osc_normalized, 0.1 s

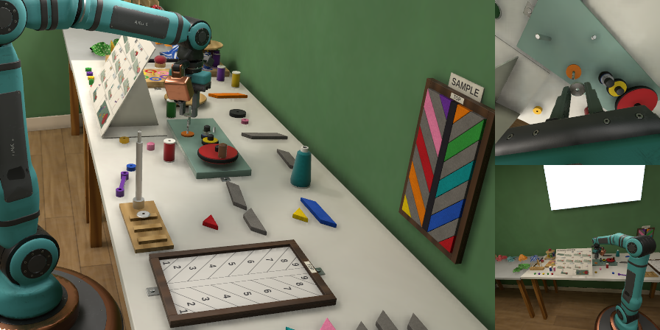R 567 54 98, 0 -1 -100, 55 -84 1, 27. Base. Camera -342 -1340 690, 58 71 -41, 79 -60 8

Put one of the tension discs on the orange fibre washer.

[0.003, 0.009, -0.012, 0.000, 0.000, 0.000, 1.00, 0.000, 0.000, 0.000]
